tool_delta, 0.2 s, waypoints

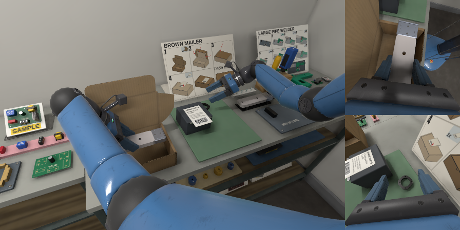R 184 475 694, -82 58 -2, -3 0 100, 76. L -132 443 379, 52 83 19, 36 -1 -93, 52. Base. Camera 566, 0 66 75, 100 -1 0

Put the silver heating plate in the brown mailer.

R500500500 L497500505501501500490 B500500500
